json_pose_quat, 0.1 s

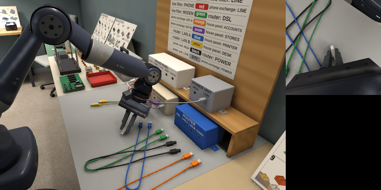R 500 -80 22, -47 -5 -88, -64 70 30, 13. Base. Camera 299 -643 486, 39 79 -48, 90 -44 1
{"arm": {"position": [0.500, -0.080, 0.022], "rotation": [0.231, 0.378, -0.894, -0.068], "gripper": 0.013}, "base": [0.000, 0.000, 0.000]}

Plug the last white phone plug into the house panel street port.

{"arm": {"position": [0.506, -0.082, 0.040], "rotation": [0.218, 0.406, -0.887, -0.030], "gripper": 0.007}}
